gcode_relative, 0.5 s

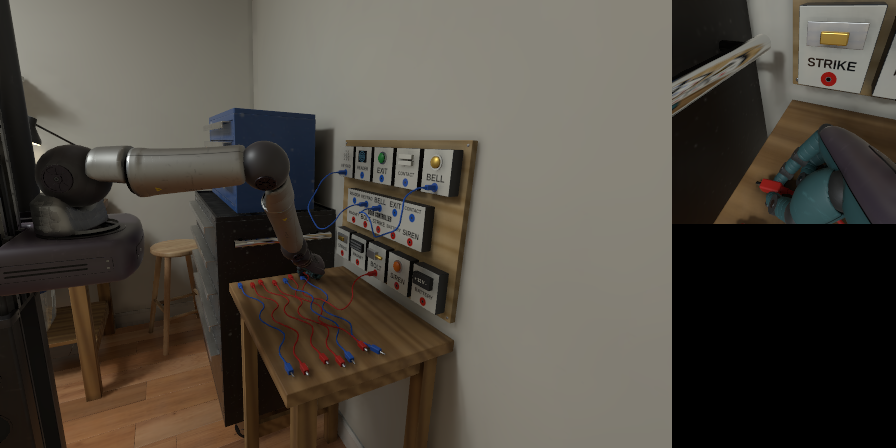R 633 241 13, -6 61 -79, 100 9 0, 2, tips 18 32 124, 16 54 125, 6 43 72, -10 40 63, -21 40 57. Base. Camera 200 -785 456, 46 86 -23, 89 -46 4

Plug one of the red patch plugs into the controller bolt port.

G91 G1 X-7.5 Y-24.2 Z40.5 A1.2 B1.7 C-9.7 S0.5
M100 (thumb) -1.0 -6.2 2.4
M100 (index) -1.0 6.9 2.9
M100 (middle) 0.0 0.1 -3.9
M100 (ring) 0.1 -0.1 -4.2
M100 (little) 0.6 0.7 -2.6
